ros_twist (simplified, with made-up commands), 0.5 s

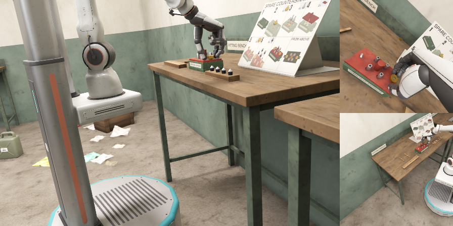R 488 -230 932, 3 -1 -100, 98 -19 3, 35, tips 25 39 176, 34 95 178, 9 95 177, -14 57 94, -31 55 84. Base. Camera -375 -1227 1058, 50 82 -28, 83 -55 -11

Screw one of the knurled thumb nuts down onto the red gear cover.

twist: {linear: {x: 0.031, y: 0.011, z: 0.000}, angular: {x: 0.00, y: -0.01, z: 0.68}}
gripper: {position: 0.039}
thumb: {thumb_x: -0.008, thumb_y: -0.007, thumb_z: 0.001}
index: {index_x: 0.000, index_y: 0.000, index_z: 0.000}
middle: {middle_x: 0.000, middle_y: 0.000, middle_z: 0.000}
ring: {ring_x: 0.000, ring_y: 0.000, ring_z: 0.000}
little: {little_x: 0.000, little_y: 0.000, little_z: 0.000}
cmd_vel: {linear: {x: 0.000, y: 0.000}, angular: {z: 0.002}}
